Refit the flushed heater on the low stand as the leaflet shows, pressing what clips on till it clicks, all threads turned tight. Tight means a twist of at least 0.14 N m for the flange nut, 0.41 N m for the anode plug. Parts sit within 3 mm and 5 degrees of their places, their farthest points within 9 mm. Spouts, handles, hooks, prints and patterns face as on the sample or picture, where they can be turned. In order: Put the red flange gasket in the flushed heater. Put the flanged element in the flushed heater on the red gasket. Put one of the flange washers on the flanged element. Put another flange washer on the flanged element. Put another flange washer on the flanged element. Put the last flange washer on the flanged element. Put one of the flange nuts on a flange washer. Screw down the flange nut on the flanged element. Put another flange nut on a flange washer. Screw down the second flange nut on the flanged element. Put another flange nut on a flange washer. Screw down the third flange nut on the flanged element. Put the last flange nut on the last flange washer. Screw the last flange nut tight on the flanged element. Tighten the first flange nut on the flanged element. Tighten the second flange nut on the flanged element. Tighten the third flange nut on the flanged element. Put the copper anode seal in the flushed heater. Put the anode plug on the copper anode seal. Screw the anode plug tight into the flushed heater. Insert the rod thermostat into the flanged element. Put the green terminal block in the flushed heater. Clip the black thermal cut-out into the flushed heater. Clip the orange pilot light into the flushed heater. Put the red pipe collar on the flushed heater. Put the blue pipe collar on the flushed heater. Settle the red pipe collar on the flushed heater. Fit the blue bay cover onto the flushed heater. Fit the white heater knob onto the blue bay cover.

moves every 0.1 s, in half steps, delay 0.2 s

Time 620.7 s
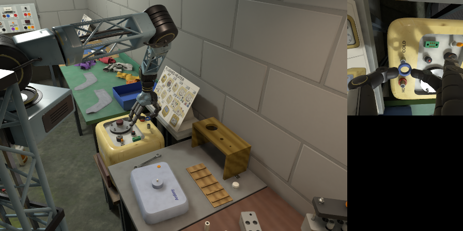C532 R466697567495600498411495454027t500473658i530606671m500523660r470594676e474549488

R498524501
R498528501499500498500e536552457
R498530501
R498530501501500497500
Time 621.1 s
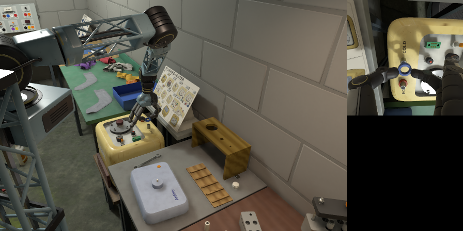C532 R466699567496600497411495454027t500473658i530606671m500523660r470594676e474550489

R496530502
R496530502
R496528502
R496526502
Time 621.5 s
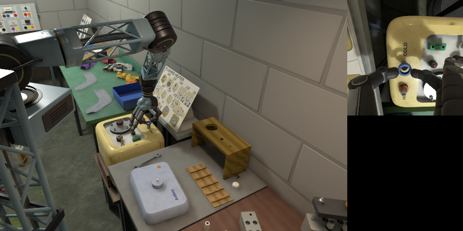C532 R466705567497600498411496454027t500473658i530606671m500523660r470594676e473555490

R494524501
R494522501
R496520500
R496520500
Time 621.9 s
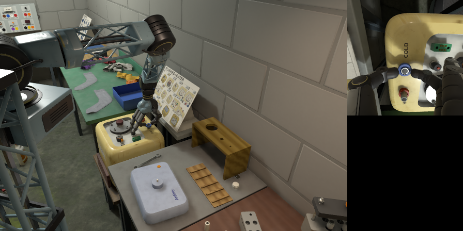C532 R466709567497600498411497454027t500473658i530606671m500523660r470594676e472558491

R496520500
R496518500
R496514500
hold
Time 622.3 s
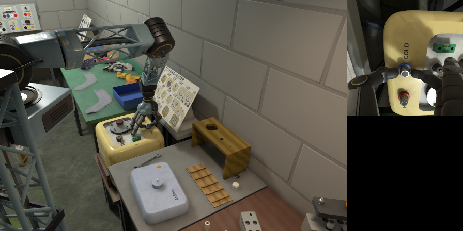C532 R466712567497600498411497454027t500473658i530606671m500523660r470594676e472560492

hold
R496506500t500503499i500501499m500496499
R496504500t500501500i500501500m500499500
Rt500499500m500501500e537534452
R496504500
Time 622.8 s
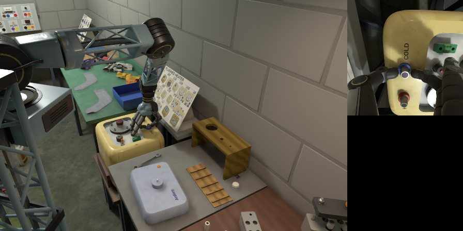C532 R466713567497600498411497454027t500473658i530605672m500523659r470594676e472560492

Rt500498500m500502500
Rt500498500i500498501
Rt500496500m500503500
Ri500497502
Ri500499501m500502500r500502499
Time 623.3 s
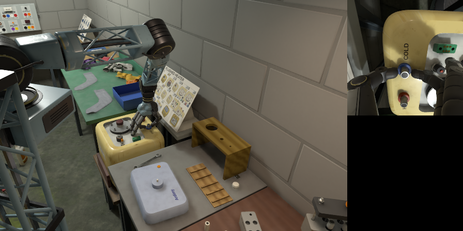C532 R466713567497600498411496454030t500471658i530606671m500525659r470594676e472561491

Rt500499500i500511493m500502501r500515492
Rt500501500i500513491r500520489
Rt500501500i500514489r500522486
Ri500511491r500516489
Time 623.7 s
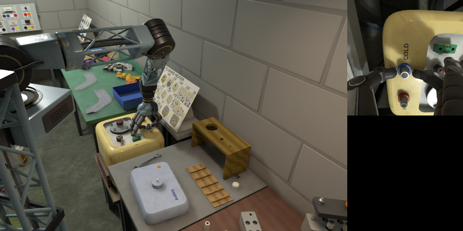C532 R466713567497600498411496454035t500468658i530606671m500527659r470598675e472561491

Ri500509493m500501500r500511491
Ri500506495
R496500502r500502498
R496492502r500505496
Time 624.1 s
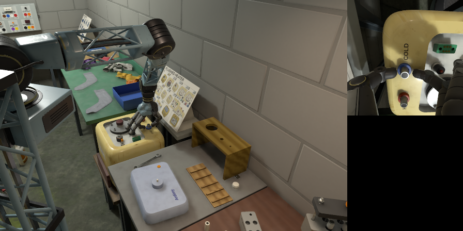C532 R466713567497600498411496454036t500469658i530622659m500528660r470622660e472561491

R496478500497502499500t500502500m500498500r500505496
R495462503499512498500t500505500m500495500
R491450509499524498500t500505500
R483452523499546498500t500504500m500496500e529488461
